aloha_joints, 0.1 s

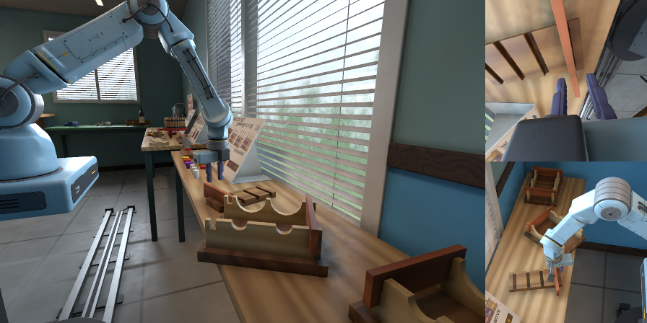R joints -9 49 -13 107 15 31 45, 560 -7 815, 0 0 -100, -96 -28 0, 28. Torso joints 530. Camera 376 -738 1025, 33 92 -21, 94 -34 0
[-0.153, 0.854, -0.235, 1.863, 0.260, 0.548, 0.782, 0.39, 0.530]

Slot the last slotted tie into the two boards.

[-0.151, 0.873, -0.225, 1.865, 0.277, 0.518, 0.787, 0.39, 0.530]
